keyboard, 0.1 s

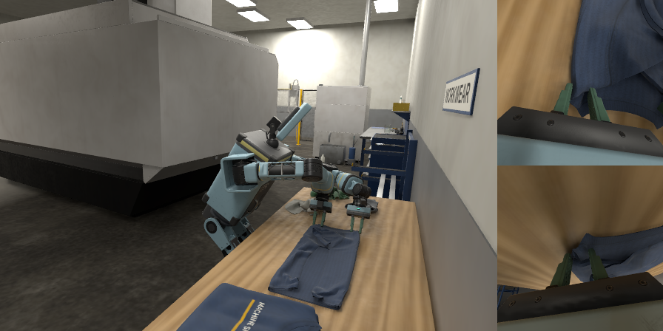R 378 632 1564, -22 82 -52, 91 -1 -41, 31. L 550 632 1485, -22 85 -47, -91 0 42, 30. Base. Camera 1449, 0 20 98, 100 -2 0

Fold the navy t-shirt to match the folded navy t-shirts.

R> d1 s1 x6 L> a1 x5
